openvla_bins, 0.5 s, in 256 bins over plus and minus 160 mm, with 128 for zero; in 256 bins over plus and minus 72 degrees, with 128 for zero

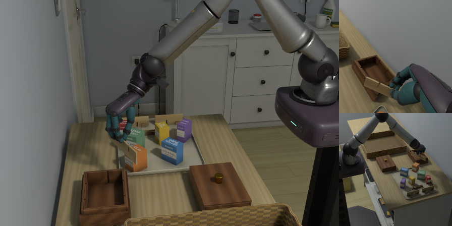R -141 71 1142, -3 96 27, -82 13 -56, 0, tips 15 39 124, 24 54 125, 6 55 125, -10 43 56, -22 41 51. Base. Camera 725, 0 -90 -45

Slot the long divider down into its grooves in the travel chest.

109 181 75 128 163 134 0 128 128 128 128 128 128 128 128 128 128 128 128 128 128 128 128 128 128
